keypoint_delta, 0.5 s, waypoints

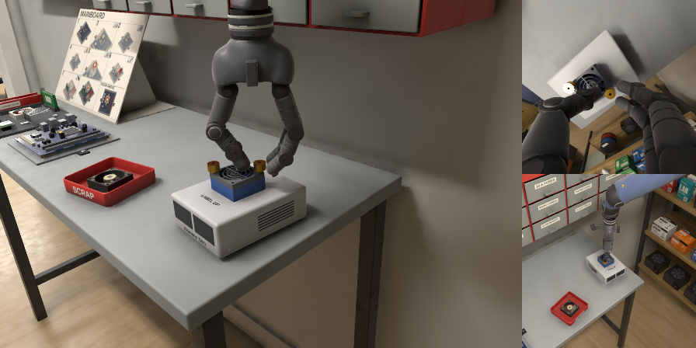R -18 266 611, 0 100 1, 100 0 -2, 23, tips 0 -24 176, 15 22 178, -15 22 178. Base. Camera 1140, -2 43 90, 100 5 0

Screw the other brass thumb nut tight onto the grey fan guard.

R499500502511500498490500499t500506501i500495501m500495501 B500500500
